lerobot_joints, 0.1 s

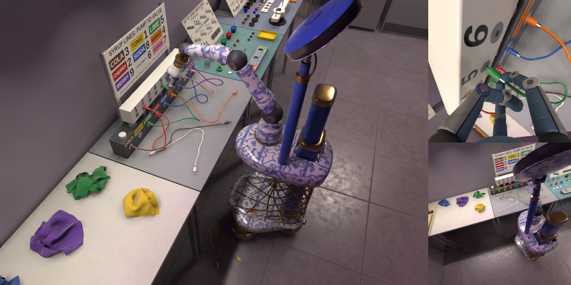R joints -5 31 -19 77 34 55 159, 677 -9 1051, 41 24 -88, -91 13 -39, 20, tips 0 29 103, 9 8 147, -10 8 147. Torso joints 497. Base. Camera -143 1226 2169, 27 -62 -74, -92 -39 -1
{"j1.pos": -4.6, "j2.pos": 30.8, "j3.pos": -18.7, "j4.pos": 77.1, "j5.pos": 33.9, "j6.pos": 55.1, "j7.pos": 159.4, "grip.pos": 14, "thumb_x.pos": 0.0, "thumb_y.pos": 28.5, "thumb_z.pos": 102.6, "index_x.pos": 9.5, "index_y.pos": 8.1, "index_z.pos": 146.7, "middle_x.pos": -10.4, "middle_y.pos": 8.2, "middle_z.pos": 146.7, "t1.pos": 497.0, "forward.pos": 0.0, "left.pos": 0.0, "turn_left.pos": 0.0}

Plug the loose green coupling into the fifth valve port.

{"j1.pos": -4.3, "j2.pos": 32.1, "j3.pos": -18.7, "j4.pos": 75.0, "j5.pos": 34.0, "j6.pos": 55.8, "j7.pos": 159.8, "grip.pos": 4, "thumb_x.pos": 0.0, "thumb_y.pos": 28.4, "thumb_z.pos": 102.7, "index_x.pos": 1.3, "index_y.pos": 4.4, "index_z.pos": 142.7, "middle_x.pos": -1.2, "middle_y.pos": 4.3, "middle_z.pos": 142.6, "t1.pos": 497.0, "forward.pos": 0.1, "left.pos": 0.0, "turn_left.pos": 0.0}
